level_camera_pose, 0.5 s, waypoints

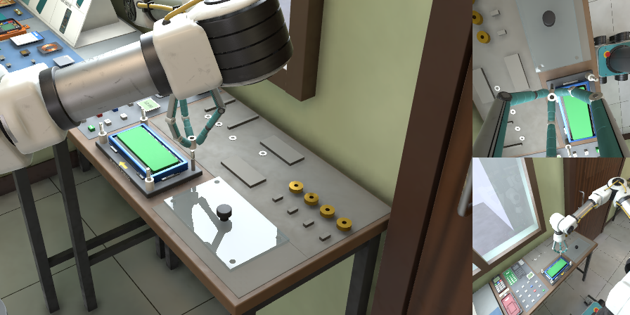R -80 695 1011, 1 100 0, -99 1 14, 13, tips 0 -11 199, 12 7 199, -11 7 199. Base. Camera 782, 0 59 81, 100 -1 0
R480674503501600500401501514013t500500500i500500500m500500500 B500500500

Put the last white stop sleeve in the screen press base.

R480676502500600500401500515000t500504499i494497498m504497499
